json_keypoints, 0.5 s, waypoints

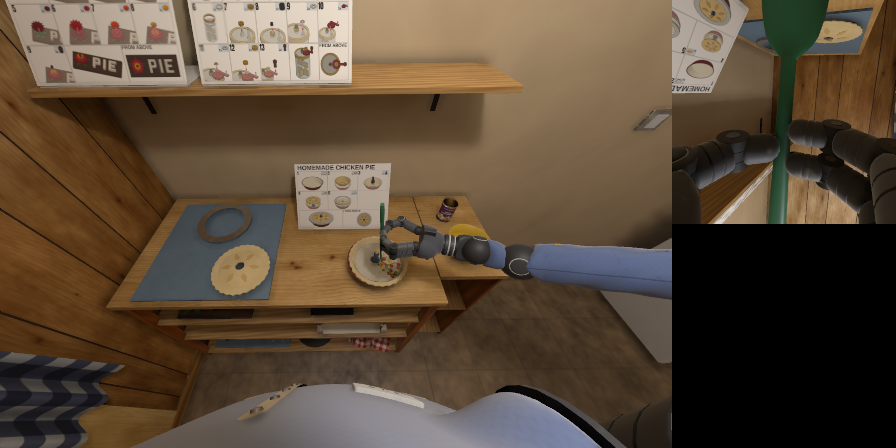R 580 -148 281, 35 93 -14, -94 35 0, 5, tips 0 -15 159, 15 12 160, -15 12 160. Base. Head 0 49. Camera 132 -9 835, 66 0 -75, 0 -100 -1
{"arm": {"points": [538.5, -259.5, 297.5, 592.1, -152.7, 281.0, 568.5, -143.8, 281.1], "thumb": [0.0, -15.3, 158.7], "index": [15.2, 12.3, 159.8], "middle": [-15.2, 12.5, 160.0]}, "base": [0.0, 0.0, 0.000], "head": [0.000, 0.848]}

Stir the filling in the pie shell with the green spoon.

{"arm": {"points": [558.4, -218.0, 243.6, 610.1, -110.4, 228.5, 591.4, -103.3, 228.4], "thumb": [0.0, -0.7, 150.1], "index": [15.2, -0.6, 152.4], "middle": [-15.2, -0.1, 153.4]}, "base": [0.0, 0.0, -0.001], "head": [0.001, 0.847]}
